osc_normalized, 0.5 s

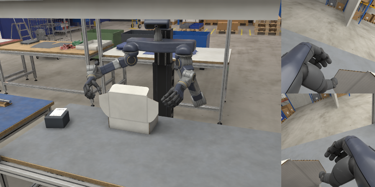R 623 -210 216, 33 76 -56, 93 -35 8, 36, tips 15 21 124, 21 73 126, 4 72 126, -13 73 121, -28 75 109. L 616 218 222, 46 -70 -55, -86 -50 -9, 36, tips 16 -21 124, 20 -73 126, 4 -72 125, -12 -73 121, -28 -75 109. Base. Camera 1872 579 793, -86 -34 -37, -36 93 -3

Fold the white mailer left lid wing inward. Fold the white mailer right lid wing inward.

[0.070, -0.005, 0.024, 0.088, 0.081, -0.160, 0.25, 0.000, 0.000, 0.000, 0.000, 0.000, 0.000, 0.000, 0.000, 0.000, 0.000, 0.000, 0.000, 0.000, 0.000, 0.000, 0.077, -0.008, -0.017, -0.099, 0.100, -0.025, 0.26, 0.000, 0.000, 0.000, 0.000, 0.000, 0.000, 0.000, 0.000, 0.000, 0.000, 0.000, 0.000, 0.000, 0.000, 0.000, 0.000, 0.000, 0.000]
